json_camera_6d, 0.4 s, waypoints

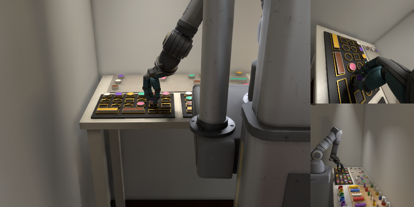R -8 -15 976, 2 91 42, -55 -34 76, 19, tips 13 24 104, 18 56 105, 3 55 106. Base. Camera 430, -2 -91 -42
{"arm": {"position": [-0.008, -0.015, 0.976], "rotation": [-0.837, 0.241, -0.490, -0.546, -0.342, 0.765], "gripper": 0.019, "thumb": [0.013, 0.024, 0.104], "index": [0.018, 0.056, 0.105], "middle": [0.003, 0.055, 0.106]}, "base": [0.000, 0.000, 0.000]}

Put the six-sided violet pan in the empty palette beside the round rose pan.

{"arm": {"position": [-0.007, -0.006, 0.980], "rotation": [-0.833, 0.244, -0.496, -0.553, -0.341, 0.760], "gripper": 0.020, "thumb": [0.013, 0.023, 0.105], "index": [0.018, 0.057, 0.105], "middle": [0.003, 0.056, 0.106]}, "base": [0.000, 0.000, 0.000]}
